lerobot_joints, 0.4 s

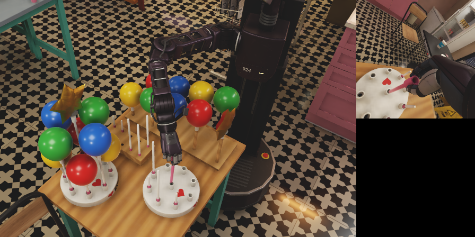R joints 101 39 -105 69 107 -50 -13, 636 -171 219, 0 -3 -100, 78 63 -2, 14, tips 14 24 105, 20 52 106, 6 49 105, -8 35 50, -18 34 45. Torso joints 599. Base. Camera 1314 43 1204, -65 -20 -74, -34 94 4
{"j1.pos": 101.4, "j2.pos": 38.7, "j3.pos": -105.3, "j4.pos": 68.8, "j5.pos": 107.2, "j6.pos": -50.4, "j7.pos": -13.2, "grip.pos": 17, "thumb_x.pos": 13.5, "thumb_y.pos": 23.9, "thumb_z.pos": 104.9, "index_x.pos": 20.1, "index_y.pos": 52.0, "index_z.pos": 105.5, "middle_x.pos": 5.7, "middle_y.pos": 48.7, "middle_z.pos": 105.4, "ring_x.pos": -8.4, "ring_y.pos": 34.7, "ring_z.pos": 49.8, "little_x.pos": -17.8, "little_y.pos": 33.9, "little_z.pos": 44.9, "t1.pos": 599.5, "forward.pos": 0.0, "left.pos": 0.0, "turn_left.pos": 0.0}

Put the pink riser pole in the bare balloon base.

{"j1.pos": 98.8, "j2.pos": 38.3, "j3.pos": -104.7, "j4.pos": 67.7, "j5.pos": 107.2, "j6.pos": -48.8, "j7.pos": -14.3, "grip.pos": 0, "thumb_x.pos": 13.6, "thumb_y.pos": 30.9, "thumb_z.pos": 103.4, "index_x.pos": 20.0, "index_y.pos": 49.5, "index_z.pos": 104.5, "middle_x.pos": 5.4, "middle_y.pos": 43.9, "middle_z.pos": 103.5, "ring_x.pos": -8.5, "ring_y.pos": 34.8, "ring_z.pos": 50.7, "little_x.pos": -17.4, "little_y.pos": 34.0, "little_z.pos": 44.8, "t1.pos": 599.5, "forward.pos": 0.0, "left.pos": 0.0, "turn_left.pos": 0.0}
